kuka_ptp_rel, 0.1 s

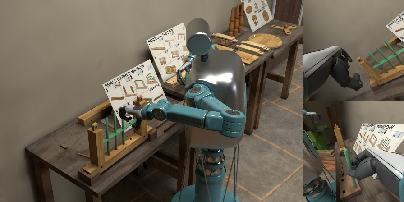R joints -31 34 52 122 113 -97 -11, 213 -336 178, -35 67 -65, 89 46 0, 5, tips 15 37 124, 24 57 126, 6 58 125. L joints 81 129 -65 139 -68 27 172, 362 402 352, 41 -11 -91, -87 23 -42, 28, tips 16 -17 107, 16 -77 107, 6 -44 74. Torso joints 271. Base. Camera -87 1843 1387, 20 -83 -52, -97 -23 0

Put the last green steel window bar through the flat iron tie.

R: PTP_REL {A1 -0.02, A2 0.82, A3 1.48, A4 0.84, A5 1.46, A6 -0.21, A7 1.78}
R: GRIP(0.0)
